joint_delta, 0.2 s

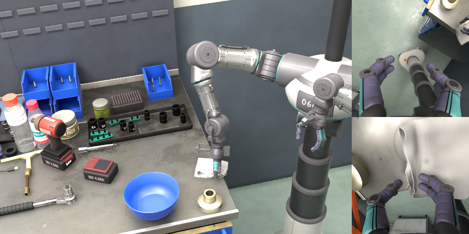R joints 124 43 9 122 -122 -22 -116, 294 -238 19, 23 10 -97, -88 -39 -26, 22, tips 0 -17 96, 8 17 97, -8 16 97. L joints 100 26 107 125 95 96 -10, 260 29 232, 22 -13 -97, -35 -94 5, 45, tips 0 29 96, 8 -27 97, -8 -28 97. Torso joints 416. Camera 1176 256 985, -66 -48 -58, -55 83 -7

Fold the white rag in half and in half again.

R521358432473677598429501t500500500i500500500m500501500 L500500500500500500501501t500500500i500500500m500500500
